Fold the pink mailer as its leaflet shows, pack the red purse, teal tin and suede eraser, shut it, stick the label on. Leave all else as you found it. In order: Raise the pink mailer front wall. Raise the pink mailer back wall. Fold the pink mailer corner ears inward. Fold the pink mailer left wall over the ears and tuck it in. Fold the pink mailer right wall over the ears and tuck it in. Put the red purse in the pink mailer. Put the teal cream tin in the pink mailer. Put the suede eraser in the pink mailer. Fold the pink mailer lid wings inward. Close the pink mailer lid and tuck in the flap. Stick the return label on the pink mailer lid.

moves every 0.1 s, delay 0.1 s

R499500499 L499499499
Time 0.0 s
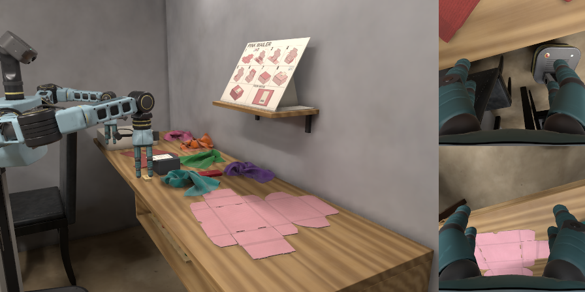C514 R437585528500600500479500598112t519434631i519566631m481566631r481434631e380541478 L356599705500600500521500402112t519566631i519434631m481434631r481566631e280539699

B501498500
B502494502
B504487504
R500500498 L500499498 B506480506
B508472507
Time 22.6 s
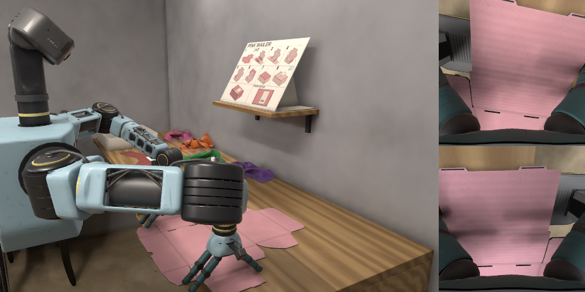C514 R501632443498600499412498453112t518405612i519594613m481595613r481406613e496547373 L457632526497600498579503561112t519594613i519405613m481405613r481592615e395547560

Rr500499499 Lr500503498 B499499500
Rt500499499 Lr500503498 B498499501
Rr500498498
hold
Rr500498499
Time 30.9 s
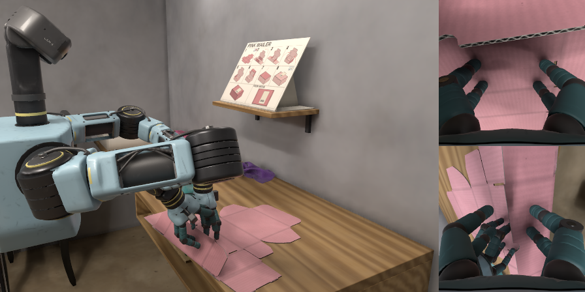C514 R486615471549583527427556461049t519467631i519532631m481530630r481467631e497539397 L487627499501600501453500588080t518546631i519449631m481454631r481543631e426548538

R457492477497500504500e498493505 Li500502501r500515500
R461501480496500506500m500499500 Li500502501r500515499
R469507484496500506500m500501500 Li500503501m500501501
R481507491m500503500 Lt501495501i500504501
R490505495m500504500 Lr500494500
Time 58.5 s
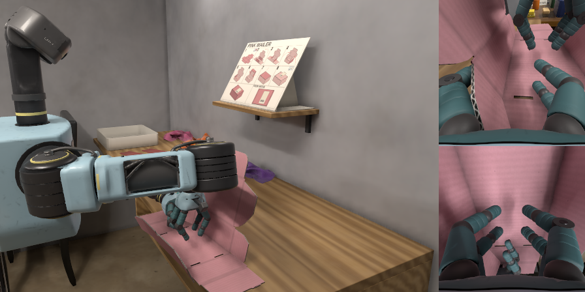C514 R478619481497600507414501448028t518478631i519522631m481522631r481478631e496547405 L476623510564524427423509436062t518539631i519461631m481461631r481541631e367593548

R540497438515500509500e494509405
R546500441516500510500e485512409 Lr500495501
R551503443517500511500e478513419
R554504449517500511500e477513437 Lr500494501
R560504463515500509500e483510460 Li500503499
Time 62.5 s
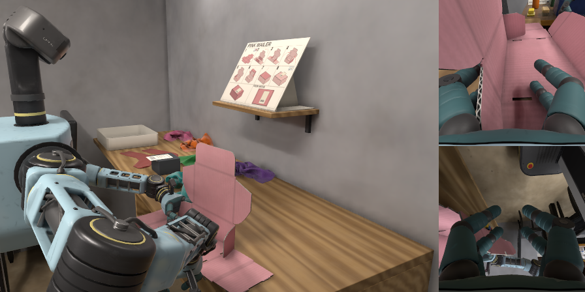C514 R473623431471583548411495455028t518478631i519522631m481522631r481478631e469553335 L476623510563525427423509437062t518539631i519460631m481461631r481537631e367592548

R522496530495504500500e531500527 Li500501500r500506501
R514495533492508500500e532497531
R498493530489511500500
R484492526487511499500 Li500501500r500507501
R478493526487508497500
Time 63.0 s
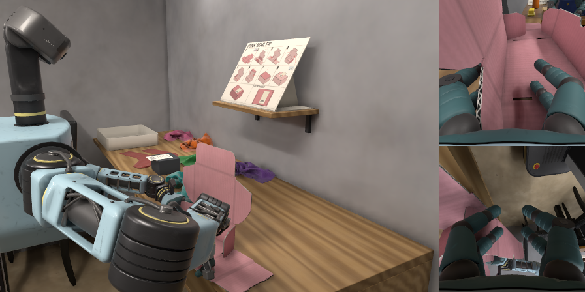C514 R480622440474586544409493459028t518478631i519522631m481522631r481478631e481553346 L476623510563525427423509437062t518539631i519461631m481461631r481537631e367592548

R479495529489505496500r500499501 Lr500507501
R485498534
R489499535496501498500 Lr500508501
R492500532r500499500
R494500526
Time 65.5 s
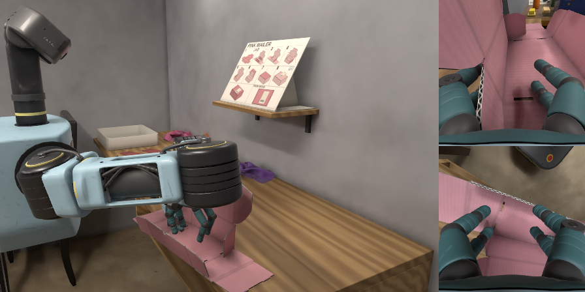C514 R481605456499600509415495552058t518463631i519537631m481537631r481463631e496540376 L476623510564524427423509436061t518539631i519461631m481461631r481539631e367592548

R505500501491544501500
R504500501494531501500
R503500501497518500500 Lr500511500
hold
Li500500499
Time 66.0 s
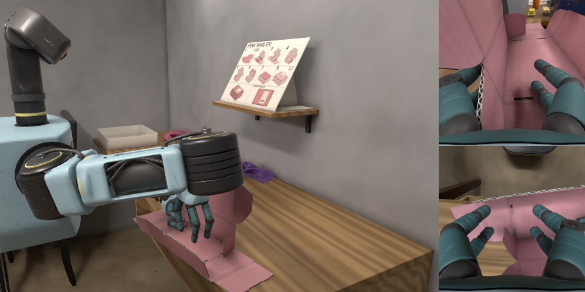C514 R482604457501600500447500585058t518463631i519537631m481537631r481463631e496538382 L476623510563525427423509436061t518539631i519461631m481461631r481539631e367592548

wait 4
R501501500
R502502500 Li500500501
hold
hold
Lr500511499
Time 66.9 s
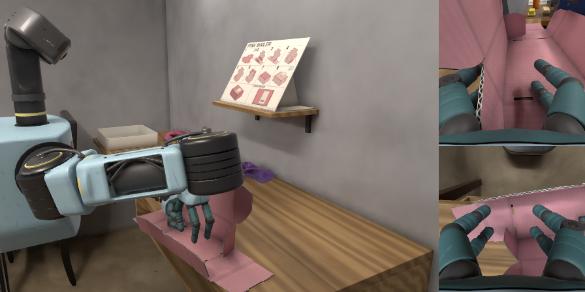C514 R482605456501600500448501586058t518463631i519537631m481537631r481463631e496538383 L476623510563525427423509436062t518539631i519461631m481461631r481539631e367593548

hold
hold
R499499490504489501500t500512500i500488500m500488500r500512500 L499513498r500511500
R497498480508478502500 L499514498
R495498470512469502500t500512500i500488500m500488500r500512500
R494498467513466503500t500504499i500494499m500494499r500506499 Lr500511500
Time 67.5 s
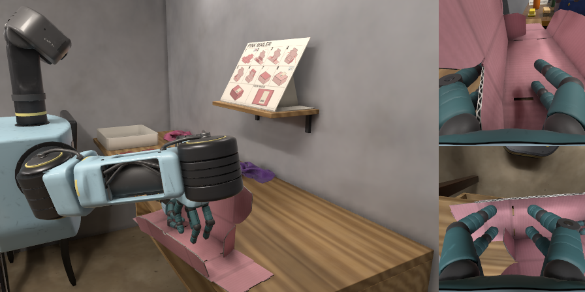C514 R482604453499600505438496578039t518473631i519528631m481528631r481472631e496539378 L476623510564524427423509436062t518539631i519461631m481461631r481539631e367593548

R494498466514465503500t500512497i500482495m500482495r500518495
R495498467514465503500t500504499i500495499m500495499r500505499
R495499467514465503500t500510498i500485496m500486496r500515496 L500514499r500512500
R495499467513465502500t500496501i500506502m500506502r500494502
R496501469514464501500
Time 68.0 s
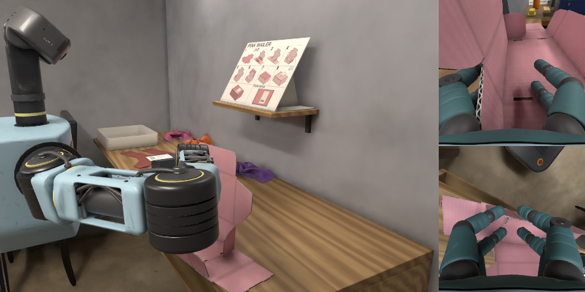C514 R479603440489597522410482539013t518484629i519513628m481514628r481486628e487545354 L476623510564525427423509436062t518539631i519461631m481461631r481539631e367593548

R497504471514464501500t500494502 Li500500499
R498510474515465500500r500496501
R500516478515466499500
R501522482517466497500
R503528486518467495500
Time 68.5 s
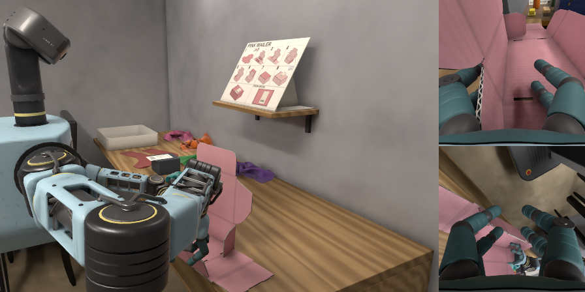C514 R477606429476591533403479489028t518478631i519522631m481522631r481478631e474550339 L476623510564525427423509436061t518539631i519461631m481461631r481539631e367593548

R505532490518469495500
R506535495517471495500 Li500500501r500512501
R509537505514477495500
R511538514511482496500
R516527521507489497500e527503522
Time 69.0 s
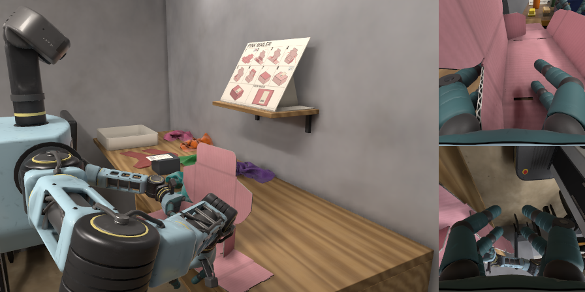C514 R479619427467584542414491449028t518478631i519522631m481522631r481478631e470552335 L476623510564525427423509436062t518539631i519461631m481461631r481539631e367593548

R520514525e527499523 L500514498504500498500r500513500
R524502526501498498500
R524497527499501498500
R520496531495504498500
R514496534493506499500
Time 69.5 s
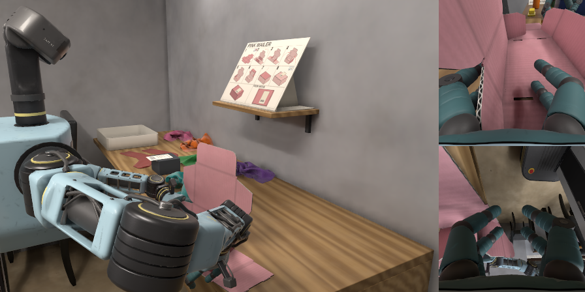C514 R486623436466584543418496443028t518478631i519522631m481522631r481479631e480553344 L476623510563525427423508436062t518539631i519461631m481461631r481539631e367593548

R508497528493506499500
hold
Rr500499500
Rr500498501
hold
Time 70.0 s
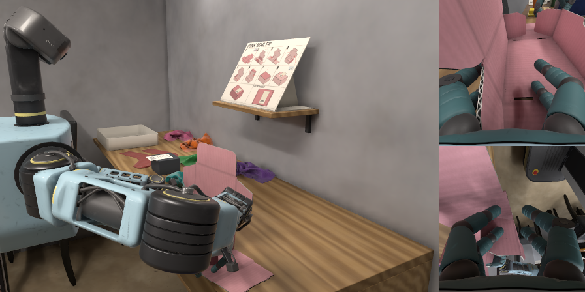C514 R489622444469587539415493448028t518478631i519522631m481522631r481479631e486551353 L476623510563525427423508436062t518539631i519461631m481461631r481539631e367592548

hold
Li500500499
R499500502
R490497504496504500500r500497500
R479493509492508499500 Lr500513499
R474493516489508496500r500498500
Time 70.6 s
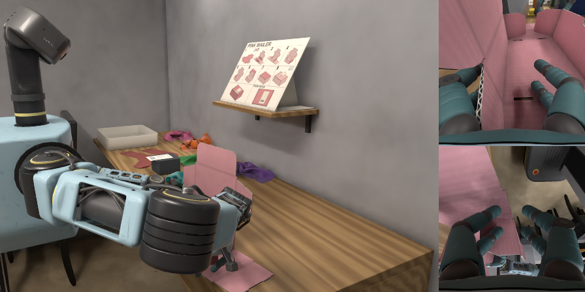C514 R489622445469587539414493449028t518478631i519522631m481522631r481478631e487551353 L476623510563525427423508436062t518539631i519461631m481461631r481539631e367592548

R475495523489505494500
R479498530e519489538 Li500500501
R483499533r500501500e517492537 Lr500513500
R487500531
R490501526r500502500 Li500501500
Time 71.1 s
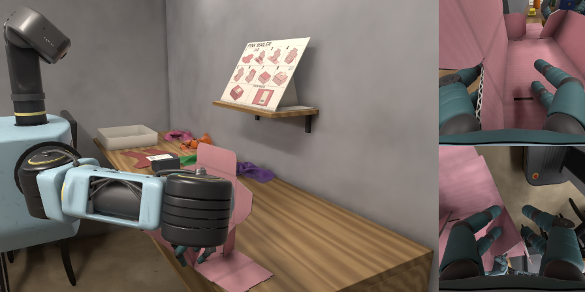C514 R479620453477593530410492456028t518478631i519522631m481522631r481475631e492548363 L476623510564525427424509436062t518539631i519461631m481461631r481539631e367592548

R494500518
Rm500499500r500503500
Rm500498500r500503500
Rr500503500
Rm500497500
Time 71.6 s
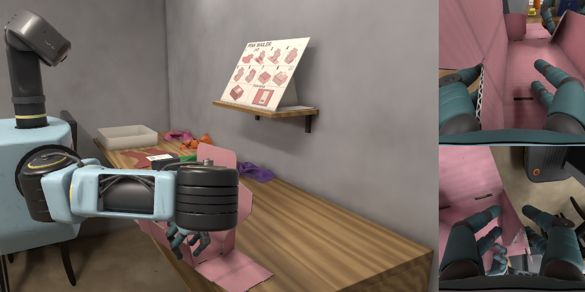C514 R477620460477593530410492456028t518478631i519522631m481524631r481477631e495548370 L476623510564525427424508436061t518539631i519461631m481461631r481539631e367593549

hold
Rr500502499
R503498500499500500500t500493500i500507500m500504500r500495499 Li500499500
R510486497497500498500t500485500i500515500m500515499r500484499
R518473494494501496500m500517499r500482499 Lr500513501
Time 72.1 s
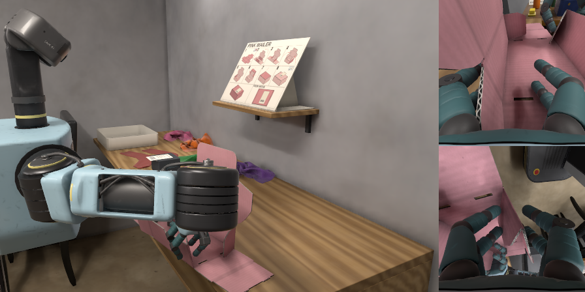C514 R477620460477593530411492456031t518476631i519523631m481524632r481477631e495548370 L476623510564525427424509436061t518539631i519461631m481461631r481539631e367593549

R522462494492502494500r500484499
R520460496490505493500m500506500r500493500
R516469499489517495500m500501500r500501500e500478510
R511481500489530497500m500498500e500480512
R508491501489541499500m500497500r500504500e500482513
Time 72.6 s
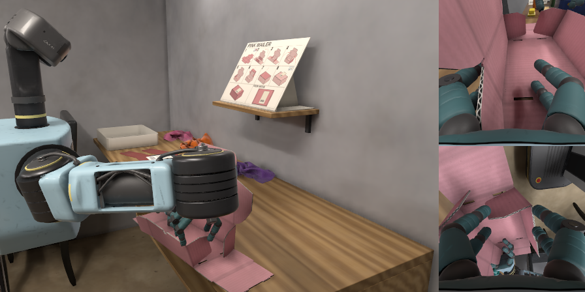C514 R483609458484596522409494460057t518463631i519536631m481540631r481459631e494541371 L476623510563525427423508436062t518539631i519461631m481461631r481539631e367593549

R506497501489547500500 Lr500513500
R506498501490549500500
R505499502490550500500
R505500502490550500500e501487520
R505500502490550500500e501488520 Lr500513499
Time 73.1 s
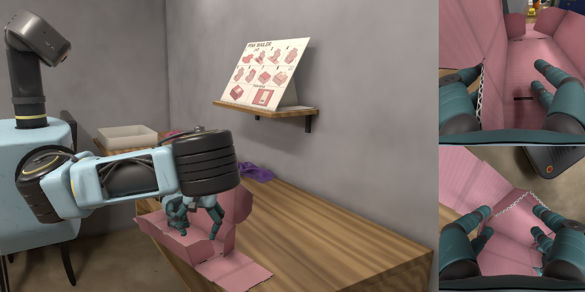C514 R486605458496599512403493522057t518463631i519536631m481538631r481463631e494535376 L476623510563525427423508436062t518539631i519461631m481461631r481539632e367593549

R506500501490548500500e500488521
R505500501491542500500e500491518
R504500501494529499500
Lr500513500
hold
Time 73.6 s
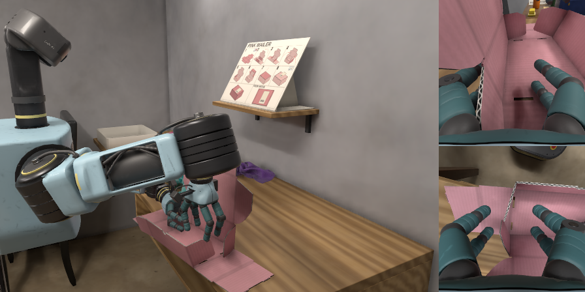C514 R488605458500600501433500574057t518463631i519536631m481538631r481463631e495531384 L476623510564525427423508436062t518539631i519461631m481461631r481539631e367593549

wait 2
Li500501500
hold
L500515499503500500500
L500516499501500502500
L500516499500500503500
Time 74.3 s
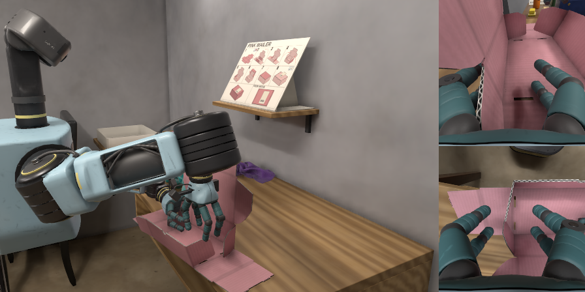C514 R488605458501600500437501578057t518463631i519536631m481538631r481463631e495531385 L476623510563525427423507436061t518539631i519461631m481461631r481539631e367593549

L500516499500501503500
hold
L499515498502501500500
Li500499500
hold
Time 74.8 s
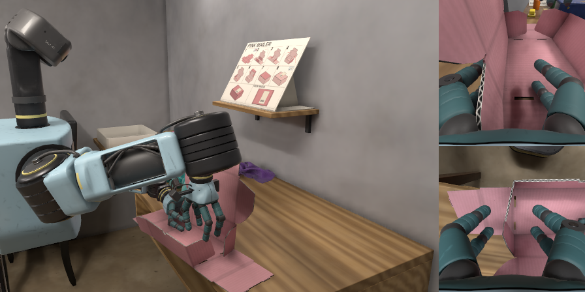C514 R488605458501600500437501578057t518463631i519536631m481538631r481463631e495531385 L477624511562525426423501436061t518539631i519461631m481461631r481540631e368593549

Lr500512500
hold
R504503502499500501500t500507500i500493500m500493500r500507500
R516512509497500504500t500512500i500488500m500488500r500512500 Lr500511500
R527523516493500509500t500512500i500488500m500488500r500512500
R529535517486500517500t500512500i500488500m500488500r500512500
R523544515482500523500t500503499i500495499m500495499r500504499
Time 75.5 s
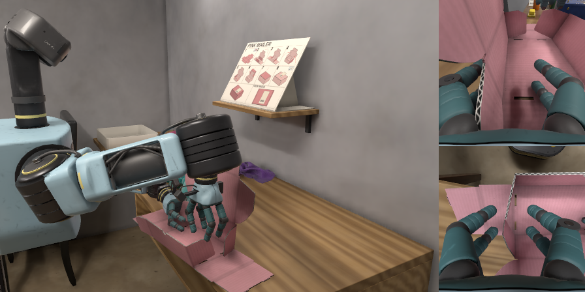C514 R491607460497600497437501578038t518473631i519527631m481529631r481472631e495533388 L477624511562525426423501436062t518539631i519461631m481461631r481539631e368593549

R513547510483500521500t500512496i500482495m500482495r500517495
R505543507488500516500t500503500i500496500m500495500r500504500e498534540
R498530508t500500501i500500501m500500501r500500501e497522528
R494516509497500504500t500507498i500489496m500489496r500511497e496509518
R494507508t500509497i500487496m500488496 Lr500510500
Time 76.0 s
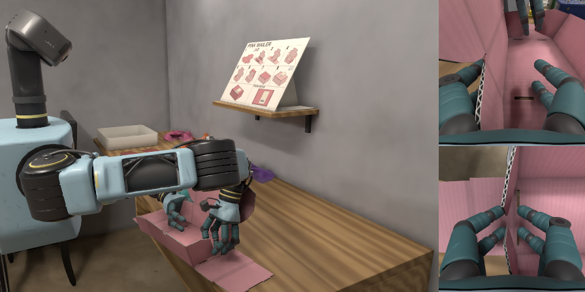C514 R496623464473594477437500577018t518482630i519516630m481517630r481482630e496547406 L477624511562525426423500436062t518539631i519461631m481461631r481540631e368593549

Ri500489497r500511497
Rt500502500i500497500m500497500r500503499
R500500501t500500501i500502501m500502501r500499501
Rt500498502i500504502m500503502r500497502
Ri500504502m500503502
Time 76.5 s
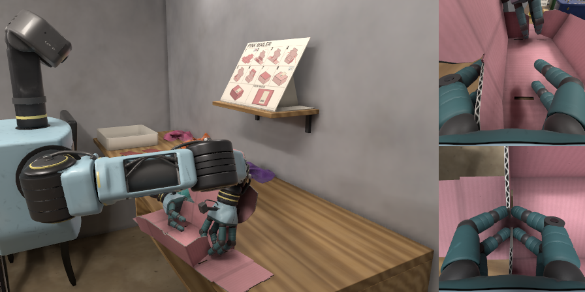C514 R495625466472593476437501577002t518489629i519507628m481508628r481491628e495547409 L477624511562525426423500436062t518539631i519461631m481461631r481540631e368593549

Rt500495501i500508502m500506502r500495502 Lr500510500
Rt500501500i500500501m500500501r500501500
Rt500508498i500491497m500491497r500510497 Lr500509500
Rt500514494i500480491m500481491r500519491
Rt500514494i500480490m500480490r500520490
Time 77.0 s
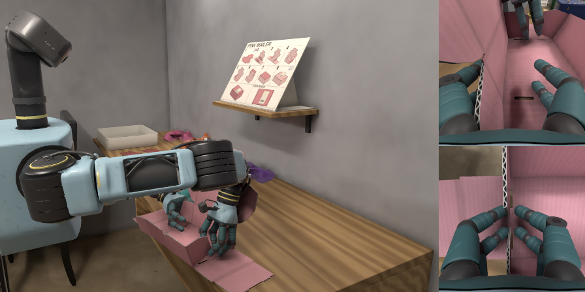C514 R495625466472593476437501577005t518488630i519509629m481510629r481489629e495547409 L477624511562525426423500436062t518539631i519461631m481461631r481540631e368593549

Ri500484491m500484491
Rt500510495
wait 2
R497501504505500494500 Li500500501
R494503507510500487500
R492505509517500479500
R491507508520500476500 Lr500508500
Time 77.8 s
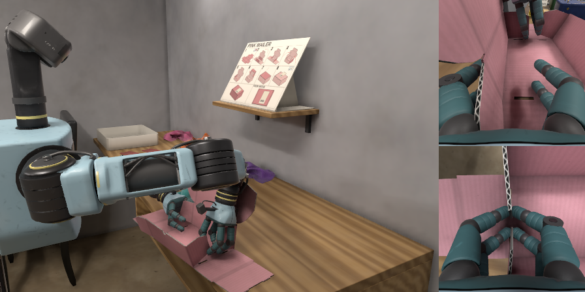C514 R494625467475594478437501577000t518492628i519505628m481506628r481492628e496546407 L477624511562525426423500436062t518539631i519461631m481461631r481540631e368593549

R493509506517500481500 Li500501500
R495511503512500488500 Li500501499
R498512501
R499511501 Li500500499r500509500
hold
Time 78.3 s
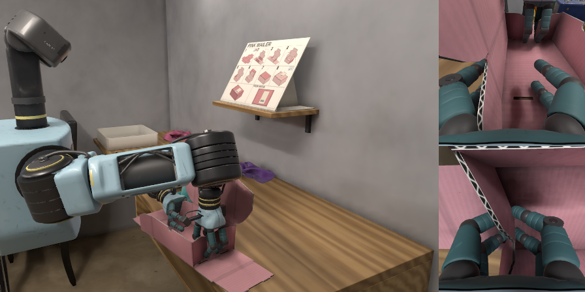C514 R492627469500600499437501578000t518492628i519506628m481506628r481492628e496542400 L476624511562525426423501436061t518539631i519462631m481461631r481539631e368594549

R500510500
Lr500510500
hold
Li500499500
Lr500511500
L500512499t500506500i500493500m500494500r500517499
R500512500 L500505499t500518500i500479500m500483500r500531497
R500513500 L497498501504500498500t500528499i500464496m500472499r500547491
L488495510505498497500t500535490i500453483m500464491r500561475
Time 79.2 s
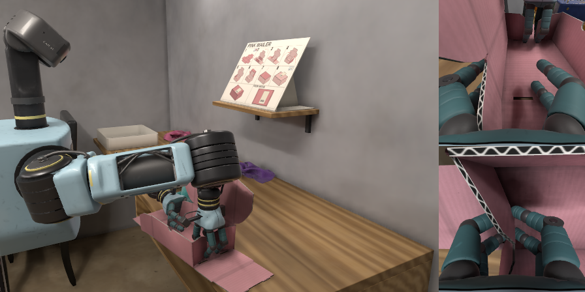C514 R492628469501600500437501578000t518492628i519506628m481506628r481492628e497542400 L476624511562525426423501436075t518546632i519454631m481455631r481539631e368594549

R500513500 L478493522505495496500t500537482i500450464m500460482r500561456
L470492533505493496500t500527483i500463465m500470482r500539456
L467493537504492496500i500489489r500507492
L467494535504493497500i500503504m500493494r500497504e463471506
L469496530504494499500i500505505r500495505
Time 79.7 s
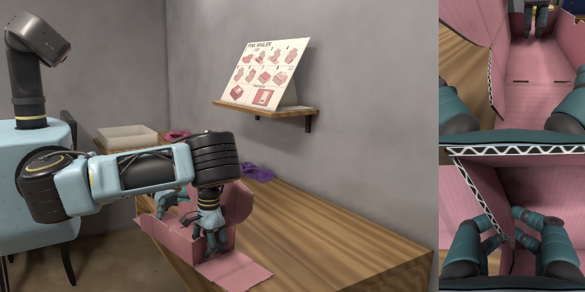C514 R492628469501600500437501578000t518492628i519506628m481506628r481492628e496542400 L468621519568526432428508431112t518592615i519400607m481408615r481600607e357588551

L474498520505497503500
L479501510506500507500r500497503
L483502501507503510500
L484503497507504511500
L485503496507504512500
